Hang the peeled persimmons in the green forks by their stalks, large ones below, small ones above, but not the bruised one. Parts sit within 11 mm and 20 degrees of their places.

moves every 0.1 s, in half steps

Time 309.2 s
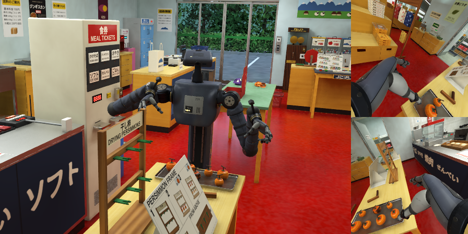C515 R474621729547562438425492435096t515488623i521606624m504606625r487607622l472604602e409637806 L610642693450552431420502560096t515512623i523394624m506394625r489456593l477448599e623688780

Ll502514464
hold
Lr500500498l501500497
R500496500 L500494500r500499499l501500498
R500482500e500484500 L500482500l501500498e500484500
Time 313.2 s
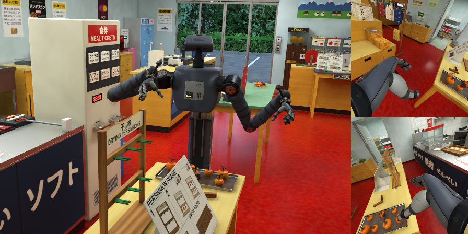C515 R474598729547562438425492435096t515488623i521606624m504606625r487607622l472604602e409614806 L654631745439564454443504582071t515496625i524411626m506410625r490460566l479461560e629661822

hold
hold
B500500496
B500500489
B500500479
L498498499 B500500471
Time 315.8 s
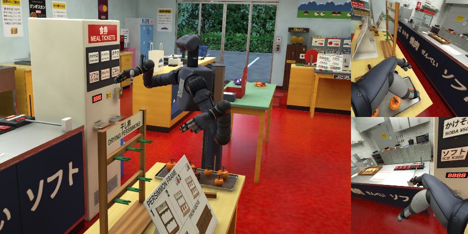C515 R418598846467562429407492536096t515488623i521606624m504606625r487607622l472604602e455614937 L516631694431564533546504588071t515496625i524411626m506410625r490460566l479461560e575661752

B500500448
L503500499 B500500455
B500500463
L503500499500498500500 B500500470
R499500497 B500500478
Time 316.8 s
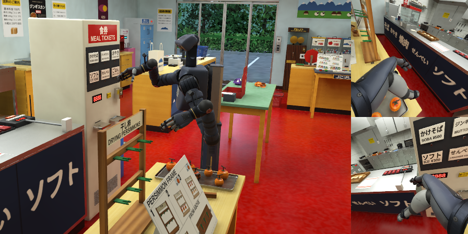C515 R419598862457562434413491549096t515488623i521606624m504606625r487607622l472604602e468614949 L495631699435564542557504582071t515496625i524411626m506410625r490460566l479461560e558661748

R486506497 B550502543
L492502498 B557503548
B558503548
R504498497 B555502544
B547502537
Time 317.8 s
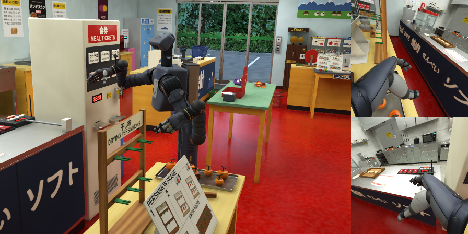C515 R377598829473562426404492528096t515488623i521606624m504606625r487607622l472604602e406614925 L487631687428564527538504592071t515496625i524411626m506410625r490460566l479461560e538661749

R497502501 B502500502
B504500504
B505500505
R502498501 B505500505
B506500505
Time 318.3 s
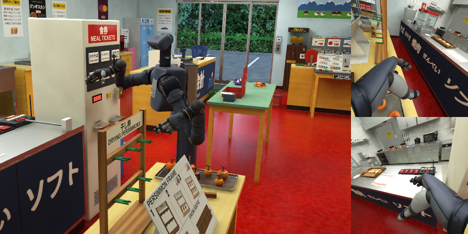C515 R374599827474562426404492527096t515488623i521606624m504606625r487607622l472604602e403614924 L486631686428564526537504593071t515496625i524411626m506410625r490460566l479461560e537661749

B507500506
B508500507
B508500507
B509500508
B510500508
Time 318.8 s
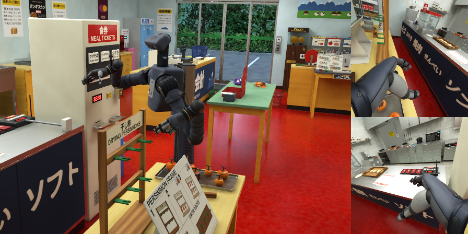C515 R370598823476562425403492524096t515488623i521606624m504606625r487607622l472604602e397614920 L486631684427564524534504594071t515496625i524411626m506410625r490460566l479461560e535661749

B510500508
B510500508
B511500509
B511500510
B511500510
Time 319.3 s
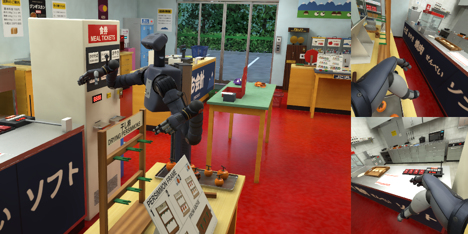C515 R364598817479562425403492521096t515488623i521606624m504606625r487607622l472604602e388614915 L485631682426564522531504595071t515496625i524411626m506410625r490460566l479461560e532661748

B511500509
B511500509
B511500509
B511500509
B510500508
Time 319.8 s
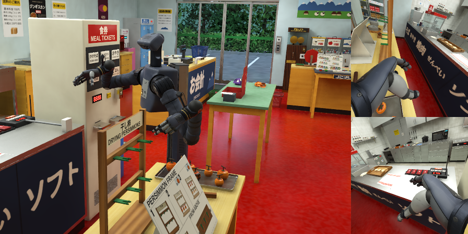C515 R360598811481562424402492518096t515488623i521606624m504606625r487607622l472604602e380614910 L484631681426564519528504596071t515496625i524411626m506410625r490460566l479461560e529661748

B510500508
B510500508
B509500508
B508500507
B508500507
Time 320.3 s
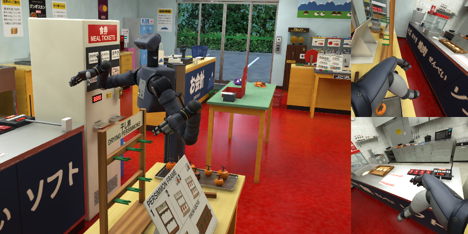C515 R355598805483562424401492515096t515488623i521606624m504606625r487607622l472604602e373614905 L483631679425564517525504597071t515496625i524411626m506410625r490460566l479461560e527661747

B507500506
B506500505
B505500504
B505500504
B504500503
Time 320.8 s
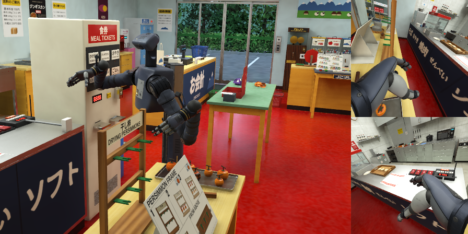C515 R352598802484562423401492513096t515488623i521606624m504606625r487607622l472604602e368614902 L483631678425564516524504597071t515496625i524411626m506410625r490460566l479461560e525661747

B503500502
hold
hold
hold
hold
hold
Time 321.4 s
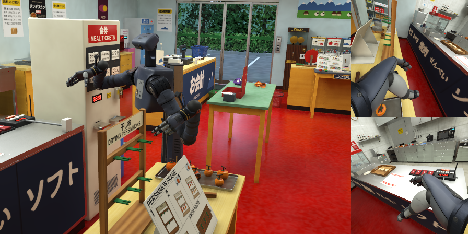C515 R352598802485562423401492513096t515488623i521606624m504606625r487607622l472604602e367614901 L483631677425564515523504597071t515496625i524411626m506410625r490460566l479461560e525661747

hold
hold
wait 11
Re500512491
Re500538470
Re502560454
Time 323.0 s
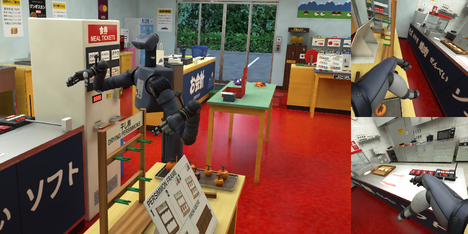C515 R352598802485562423401492513096t515488623i521606624m504606625r487607622l472604602e367618899 L483631677425564516523504597071t515496625i524411626m506410625r490460566l479461560e525661747

Re503568443
Re506568436
Re509566430
Re514560426
Re517556423
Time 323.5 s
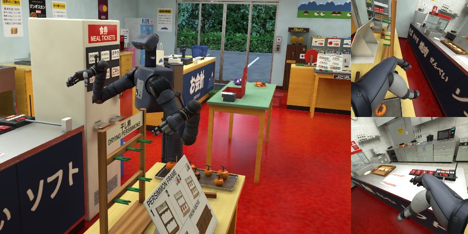C515 R352598802485562423401492513096t515488623i521606624m504606625r487607622l472604602e369635882 L483631677425564516523504597071t515496625i524411626m506410625r490460566l479461560e525661747

Re519548429
hold
hold
hold
hold
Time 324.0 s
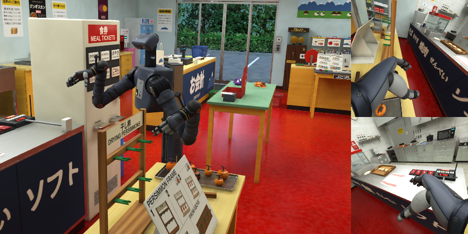C515 R352598802485562423401492513096t515488623i521606624m504606625r487607622l472604602e372641873 L483631677425564516523504597071t515496625i524411626m506410625r490460566l479461560e525661747

B503500502
B509500507
B517500515
B525501522
B532501528
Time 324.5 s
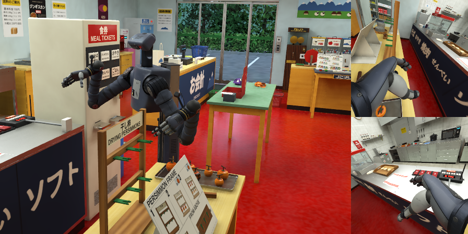C515 R346598792488562422401492508096t515488623i521606624m504606625r487607622l472604602e364641866 L483631675424564512519504598071t515496625i524411626m506410625r490460566l479461560e521661746

B539501532
R499500497 L501500498 B546501537
B552502544
B557503549
R498502495 B561503552
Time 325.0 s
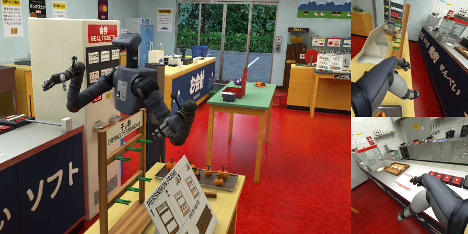C515 R328598760501562422401492493096t515488623i521606624m504606625r487607622l472604602e336641838 L482631665423564500503504600071t515496625i524411626m506410625r490460566l479461560e510661742

L501502498 B565503553
B569504556
B572504559
B573504560
B573504560
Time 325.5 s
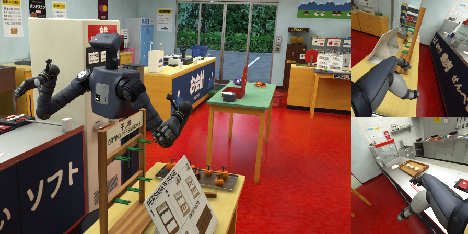C515 R311599711518562424405492471096t515488623i521606624m504606625r487607622l472604602e303641789 L482631651425564483482504598071t515496625i524411626m506410625r490460566l479461560e493661733

B573504561
L502500501 B572504559
B570504558
B567504556
B564504553
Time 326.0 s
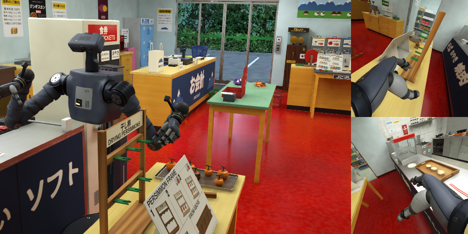C515 R306599664532562429412492453096t515488623i521606624m504606625r487607622l472604602e281641734 L485631640430564469462504593071t515496625i524411626m506410625r490460566l479461560e479661720

B560503548
B555503543
B549502540
B543502535
R500498504 B536502529
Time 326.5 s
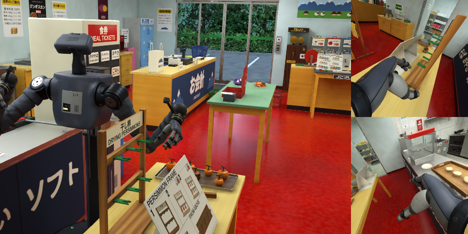C515 R310599622544562435422492438096t515488623i521606624m504606625r487607622l472604602e273641690 L490631629436564457447504585071t515496625i524411626m506410625r490460566l479461560e470661709

R500498504 B529501523
B521501516
R499498506 L497498501 B513501510
B506501506
B502501507
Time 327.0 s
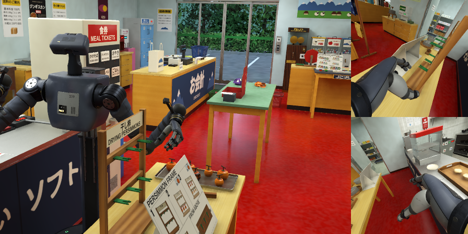C515 R311599612547562437424492435096t515488623i521606624m504606625r487607622l472604602e271641675 L491631626438564454443504582071t515496625i524411626m506410625r490460566l479461560e467661704

B503501516
L502500501 B506501528
R503502495 L503502499 B510501538
B512501546
R502500496 B514501554
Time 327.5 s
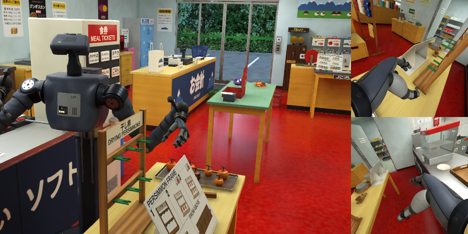C515 R322599601554562443432492427096t515488623i521606624m504606625r487607622l472604602e275641659 L499631635444564448435504576071t515496625i524411626m506410625r490460566l479461560e467661710

B516502561
B518502568
L502500501 B520502571
B520502574
B521502577
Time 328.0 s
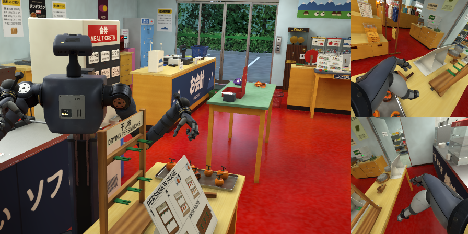C515 R355599578568562461455492411096t515488623i521606624m504606625r487607622l472604602e292641624 L515631662461564434416504554071t515496625i524411626m506410625r490460566l479461560e464661722

B521502579
B521502579
B520502576
R502500501 B518502572
L500500500 B517502566
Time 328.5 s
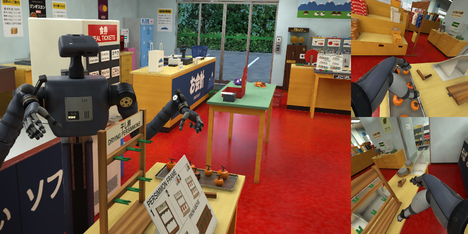C515 R394599566576562481482492402096t515488623i521606624m504606625r487607622l472604602e320641591 L523631691481564426404504528071t515496625i524411626m506410625r490460566l479461560e456661735

B515502560
B513502552
R498500499 B511502543
B509502533
R496498500 L498500499 B505501522
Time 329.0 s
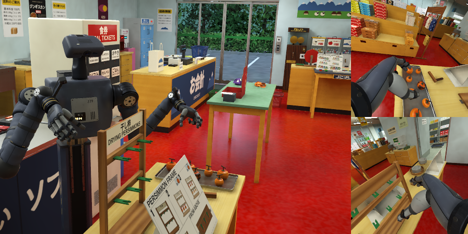C515 R417599564578562494499492400096t515488623i521606624m504606625r487607622l472604602e342641575 L524631709493564423401504512071t515496625i524411626m506410625r490460566l479461560e450661741

L499500497 B502501512
R495498502
hold
hold
L501500498
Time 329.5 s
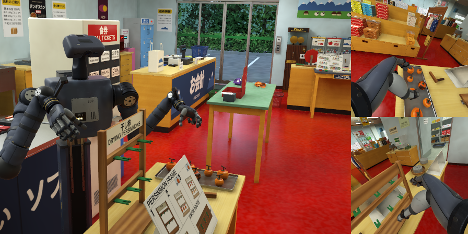C515 R417598564578562495500492400096t515488623i521606624m504606625r487607622l472604602e344641574 L524631710494564423401504511071t515496625i524411626m506410625r490460566l479461560e449661742

hold
hold
hold
hold
L503508499500506500500 B500500500
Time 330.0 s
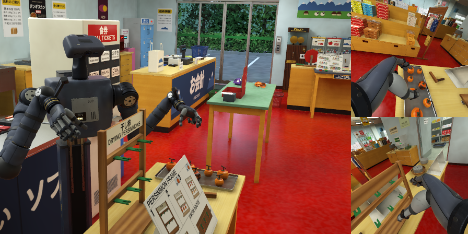C515 R418598564578562495500492400096t515488623i521606624m504606625r487607622l472604602e344641574 L524631710495564423401504510071t515496625i524411626m506410625r490460566l479461560e449661742

L508518497498512499500
L516528495496518498500
L521538495497524496500
L523546494497530496500
L524550492497532496500
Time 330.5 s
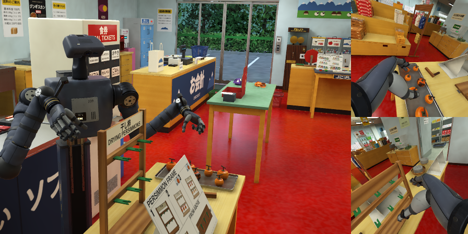C515 R418598564578562495500492400096t515488623i521606624m504606625r487607622l472604602e344641574 L527639709481562424404506529071t515496625i524411626m506410625r490460566l479461560e453661741

L527552492496534495500
L527554492496534495500
L527552492497534496500e537484510
L527552492497534496500e538474522
L525552491497536496500e545474517
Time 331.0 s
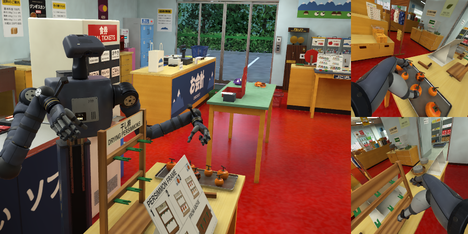C515 R418598564578562495500492400096t515488623i521606624m504606625r487607622l472604602e344641574 L534655706458561433421511560071t515496625i524411626m506410625r490460566l479461560e462658743

L525552491497534496500e550472512
L524546492497530496500e547470513
L519540494497524496500e543474509
L512526495497518496500e531482505
L509514496499510497500e520486506
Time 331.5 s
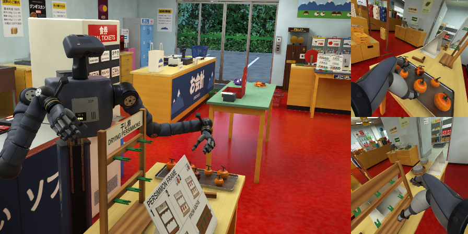C515 R418598564578562495500492400096t515488623i521606624m504606625r487607622l472604602e344641574 L538665705445560442437515576071t515496625i524411626m506410625r490460566l479461560e474651745

L505508498500504500500e509486509
L503506499500502500500e504488509
L500502500500502500500
L500502500
hold
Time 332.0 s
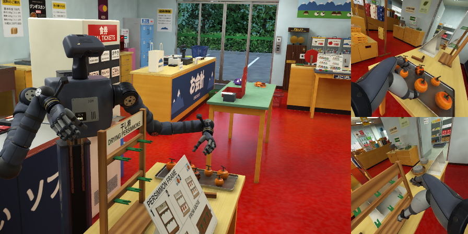C515 R418598564578562495500492400096t515488623i521606624m504606625r487607622l472604602e344641574 L539666705443560443439515578071t515496625i524411626m506410625r490460566l479461560e476649747

hold
hold
L489508490
L478516477
L465528464500502500500
L458534455
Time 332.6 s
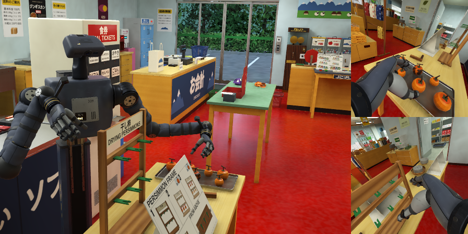C515 R418598564578562495500492400096t515488623i521606624m504606625r487607622l472604602e344641574 L535670700443560444439515578071t515496625i524411626m506410625r490460566l479461560e471652746

L460538459
L467540467
L476542476
L482542482t500497500i500503500m500504500
L489538487t500489500i500511500m500512500
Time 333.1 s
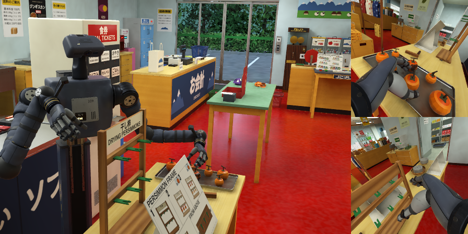C515 R418598564578562495500492400096t515488623i521606624m504606625r487607622l472604602e344641574 L527680692443560444440515578070t515496625i524411626m506411625r490460566l479461560e463658742

L491532491t500489500i500511500m500512500
L496518495t500489500i500511500m500511500
Lt500502500i500505500m500499500
Lt500498500i500501500m500502500r500500499
Lt500491499i500503499m500505498r500500497l500500498
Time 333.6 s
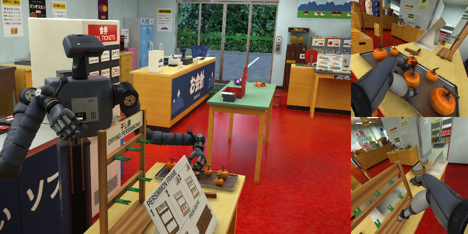C515 R418598564578562495500492400096t515488623i521606624m504606625r487607622l472604602e344641574 L526685691443560444439515578053t516489625i524422626m506419626r490460566l479461560e462659741

Lt500483498i499506499m500509498l500500497
Lt500483498i499507499m500509498r500500497
L500498500t500482497i499509499m500511498r500500497l501500497
L500484500r500500497
L500466500r500500497l501499498
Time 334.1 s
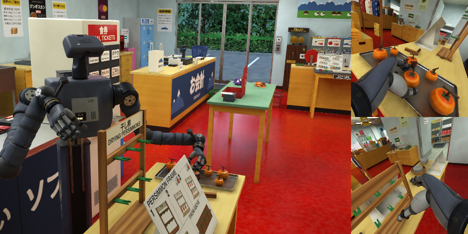C515 R418598564578562495500492400096t515488623i521606624m504606625r487607622l472604602e344641574 L526684691443560444439515578049t515486624i524424625m506421625r490460561l479461555e462659741

L497448496r500500497l500500498
L496438491500502500500
L494436481t502482498r500499497l500500498
L492438471500502500500
L492438464500502500500
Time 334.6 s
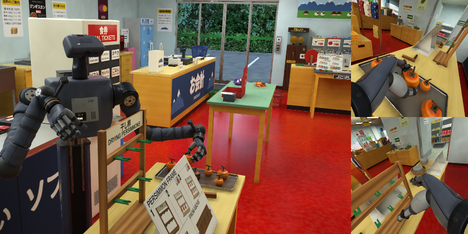C515 R418598564578562495500492400096t515488623i521606624m504606625r487607622l472604602e344641574 L525669687442560445440515579048t515486624i524424625m506422625r490459558l479460553e463657743

L489436456498504499500r500499499l500499499
L484432444498504499500
L481426433498504499500
L481422425498506499500r499499499l500499499
L478424421498506499500
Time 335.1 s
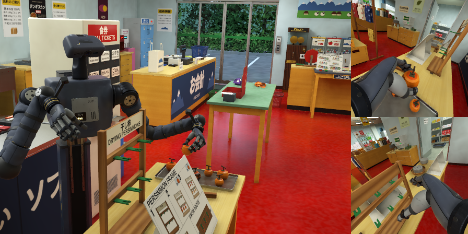C515 R418598564578562495500492400096t515488623i521606624m504606625r487607622l472604602e344641574 L521652674441561447443516581048t515486624i524424625m506422625r490459557l478459552e468657741

L477428418498506499500
L475434417497506501500
L476438413497506501500
L475440410498506499500
L476444408498506499500
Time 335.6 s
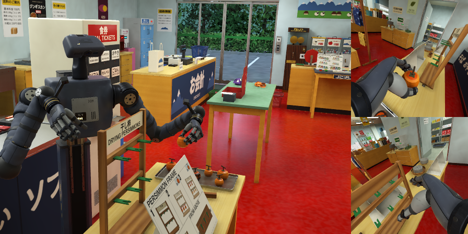C515 R418598564578562495500492400096t515488623i521606624m504606625r487607622l472604602e344641574 L514633649438561450449517584048t515486624i524424625m506422625r490458556l478458551e482654735

L475450406498506499500
L474456403498506499500
L475460401498506499500
L474464398496506498500
L473468396496506498500
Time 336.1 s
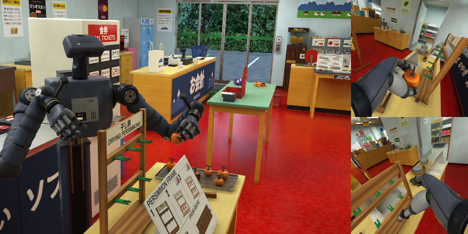C515 R418598564578562495500492400096t515488623i521606624m504606625r487607622l472604602e344641574 L508622626435561454455518587048t515486624i524424625m506422625r490458556l478458551e498647722

L473474396496506498500
L474478394498506499500
L472484393498506499500
L472490393496506498500
L470496394496504498500
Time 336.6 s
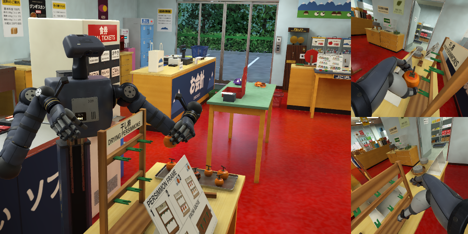C515 R418598564578562495500492400096t515488623i521606624m504606625r487607622l472604602e344641574 L499616596433561458462520590048t515486624i524424625m506422625r490458556l478458551e507642699

L468500393497504496500
L462506395497504496500
L459510397497504496500
L452518401497502496500
L446524404498502495500
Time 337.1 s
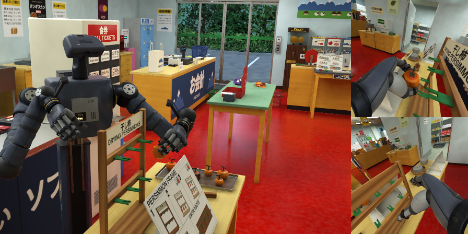C515 R418598564578562495500492400096t515488623i521606624m504606625r487607622l472604602e344641574 L490617571432562460466522591048t515486624i524424625m506422625r490458556l478458551e504641675

L441534410
L439542418499498497500
L445556428501496498500
L455564436501496498500
L470572441501494498500
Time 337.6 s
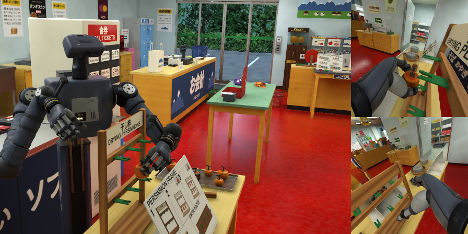C515 R418598564578562495500492400096t515488623i521606624m504606625r487607622l472604602e344641574 L476628549434564460466523591048t515486625i524424625m506422625r490458556l478458551e494643660

L486576445498492499500
L501576451499492497500
L511570458497494496500
L509560469495498497500
L506554480496502498500
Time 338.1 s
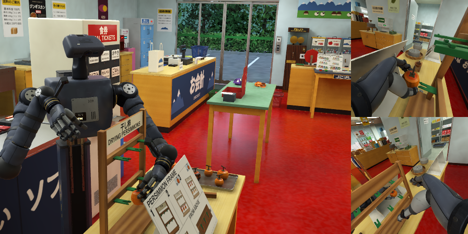C515 R418598564578562495500492400096t515488623i521606624m504606625r487607622l472604602e344641574 L475648535437564456463525589048t515486625i524424625m506422625r490458556l478458551e486646655

L499544488497506501500
L495536493497510501500
L489530494499512502500
L486522497501512503500
L485516499501512503500
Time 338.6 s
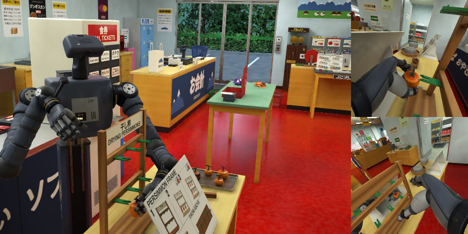C515 R418598564578562495500492400096t515488623i521606624m504606625r487607622l472604602e344641574 L472658533433563461470526592048t515486625i524424625m506422625r490458556l478458551e483646652

L484514501501514503500
L484510501501512503500
L488506501501508503500
L493502501502506501500
hold
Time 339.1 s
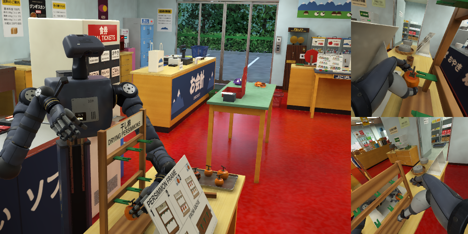C515 R418598564578562495500492400096t515488623i521606624m504606625r487607622l472604602e344641574 L469661534428561468478524595048t515486625i524424625m506422625r490458556l478458551e481645649

L497500501500502500500
hold
hold
hold
L489498503
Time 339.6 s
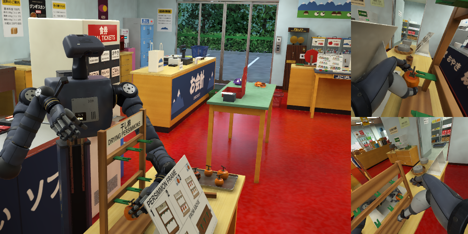C515 R418598564578562495500492400096t515488623i521606624m504606625r487607622l472604602e344641574 L469661534428561468479524595048t515486625i524424625m506422625r490458556l478458551e481645649

L478498507499498502500t503482497r500499500
L472498510
L472500510
L481506506
L491512504t499483497
